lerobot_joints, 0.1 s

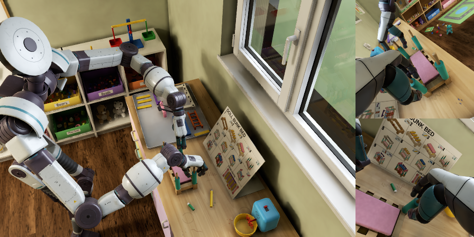R joints 59 27 -40 94 33 -71 19, 796 -100 134, 0 -1 -100, 94 35 0, 35, tips 21 30 153, 34 86 155, 9 86 155. L joints 86 46 -83 94 91 -48 -32, 708 108 133, 0 0 -100, -31 95 0, 36, tips 22 -30 153, 34 -85 154, 9 -86 154. Torso joints 495. Base. Camera 843 -1106 1564, -8 70 -71, 100 6 -5
{"right_j1.pos": 59.1, "right_j2.pos": 27.4, "right_j3.pos": -40.5, "right_j4.pos": 93.8, "right_j5.pos": 32.7, "right_j6.pos": -71.4, "right_j7.pos": 18.8, "right_grip.pos": 30, "right_thumb_x.pos": 21.5, "right_thumb_y.pos": 30.1, "right_thumb_z.pos": 153.1, "right_index_x.pos": 33.8, "right_index_y.pos": 85.7, "right_index_z.pos": 154.8, "right_middle_x.pos": 8.6, "right_middle_y.pos": 86.2, "right_middle_z.pos": 154.7, "left_j1.pos": 86.3, "left_j2.pos": 45.6, "left_j3.pos": -82.8, "left_j4.pos": 94.2, "left_j5.pos": 90.7, "left_j6.pos": -47.9, "left_j7.pos": -31.6, "left_grip.pos": 30, "left_thumb_x.pos": 21.6, "left_thumb_y.pos": -29.6, "left_thumb_z.pos": 153.3, "left_index_x.pos": 33.8, "left_index_y.pos": -85.2, "left_index_z.pos": 154.2, "left_middle_x.pos": 8.6, "left_middle_y.pos": -86.3, "left_middle_z.pos": 154.4, "t1.pos": 495.4, "forward.pos": 0.0, "left.pos": 0.0, "turn_left.pos": 0.0}

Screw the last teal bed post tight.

{"right_j1.pos": 61.6, "right_j2.pos": 29.5, "right_j3.pos": -41.6, "right_j4.pos": 89.7, "right_j5.pos": 48.3, "right_j6.pos": -66.6, "right_j7.pos": -0.9, "right_grip.pos": 30, "right_thumb_x.pos": 21.6, "right_thumb_y.pos": 29.8, "right_thumb_z.pos": 153.1, "right_index_x.pos": 33.8, "right_index_y.pos": 85.7, "right_index_z.pos": 154.8, "right_middle_x.pos": 8.6, "right_middle_y.pos": 86.7, "right_middle_z.pos": 154.7, "left_j1.pos": 85.5, "left_j2.pos": 47.7, "left_j3.pos": -83.5, "left_j4.pos": 100.1, "left_j5.pos": 72.8, "left_j6.pos": -43.5, "left_j7.pos": -3.0, "left_grip.pos": 30, "left_thumb_x.pos": 21.6, "left_thumb_y.pos": -29.0, "left_thumb_z.pos": 153.3, "left_index_x.pos": 33.8, "left_index_y.pos": -85.2, "left_index_z.pos": 154.1, "left_middle_x.pos": 8.6, "left_middle_y.pos": -86.8, "left_middle_z.pos": 154.4, "t1.pos": 495.1, "forward.pos": 0.0, "left.pos": 0.1, "turn_left.pos": 0.0}
